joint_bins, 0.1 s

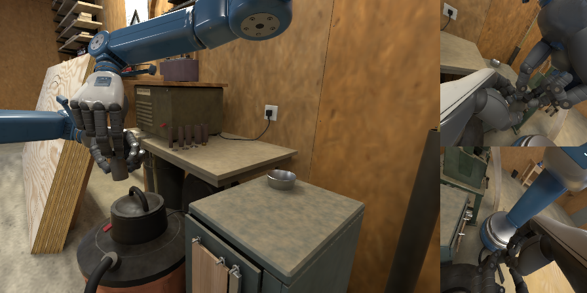R joints 70 2 -91 70 102 -103 -125, 584 103 182, 0 1 -100, -96 -27 0, 16, tips 22 44 177, 34 82 179, 8 81 178, -14 61 79, -31 59 72. L joints 30 23 -31 64 105 -92 -26, 598 106 134, -78 -47 -41, -50 87 -4, 31, tips 20 -40 177, 34 -93 177, 9 -92 177, -15 -61 80, -31 -59 72. Torso joints 399. Camera 53 -195 345, 96 5 -26, 6 -100 3

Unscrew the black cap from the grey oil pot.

128 128 129 129 128 127 129 2 127 127 128 128 128 128 128 128 128 128 128 128 128 128 128 128 128 128 128 128 128 128 31 128 128 128 128 128 128 128 128 128 128 128 128 128 128 128 128
